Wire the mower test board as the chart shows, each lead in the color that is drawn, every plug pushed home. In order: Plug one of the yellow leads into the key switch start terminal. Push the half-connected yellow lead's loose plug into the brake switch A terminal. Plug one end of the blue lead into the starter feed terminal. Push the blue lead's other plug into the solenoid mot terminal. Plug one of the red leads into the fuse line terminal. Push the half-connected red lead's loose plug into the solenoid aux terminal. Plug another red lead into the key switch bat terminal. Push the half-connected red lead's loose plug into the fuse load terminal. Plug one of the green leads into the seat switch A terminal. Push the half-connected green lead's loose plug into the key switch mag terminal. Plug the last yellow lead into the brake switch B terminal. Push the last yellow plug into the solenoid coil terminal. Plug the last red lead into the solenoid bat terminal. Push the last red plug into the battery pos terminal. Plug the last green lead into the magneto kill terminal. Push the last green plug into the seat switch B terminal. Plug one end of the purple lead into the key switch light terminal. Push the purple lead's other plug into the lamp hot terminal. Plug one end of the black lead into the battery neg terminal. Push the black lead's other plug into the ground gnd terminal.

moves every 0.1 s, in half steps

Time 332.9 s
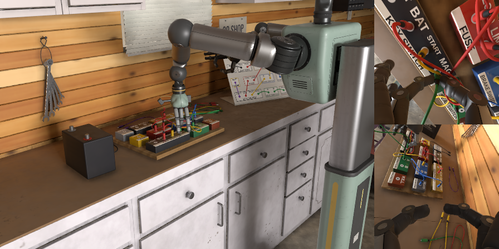C519 R536597730427559466434448554020t500480629i523602629m500518630r477603629e664556737 L486642649501600497479503598005t500513643i523422645m500490645r477422645e492535585

L501512497
L501512497e498518505
L501514497e496526506
L501516497e496522502
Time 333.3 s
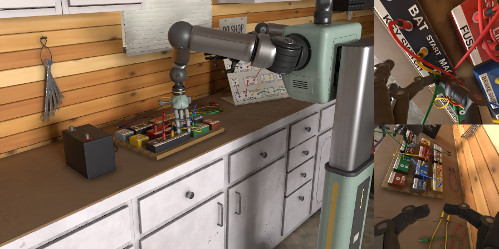C519 R536597730427559466434448554020t500480629i523602629m500518630r477603629e664556737 L486643649501600497479503598005t500513643i523422645m500490645r477422645e491538585

L501518497e498518505
L500516496
hold
hold
